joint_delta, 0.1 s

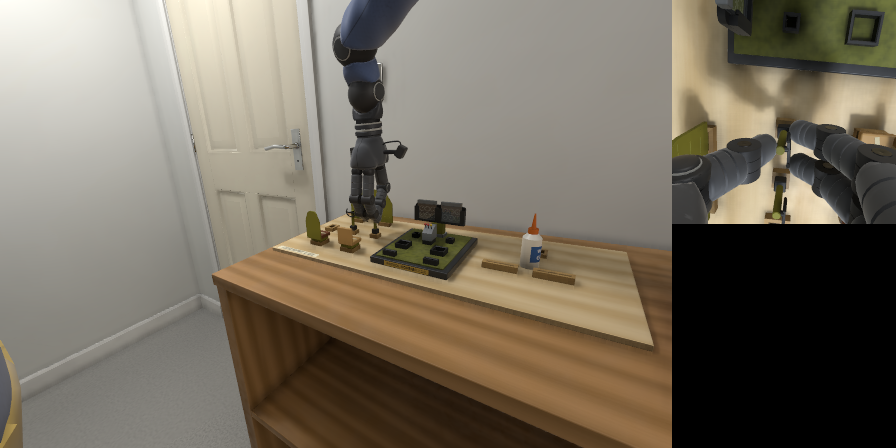R joints 112 17 -123 98 -61 14 -9, 798 -29 76, 6 0 -100, -100 2 -6, 9, tips 0 -17 177, 15 14 180, -15 15 179. Torso joints 621. Base. Camera 170 -375 277, 77 56 -30, 57 -82 -7

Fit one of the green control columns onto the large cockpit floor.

R500500500500500500500491t500508496i500494496m500495497 B500500500
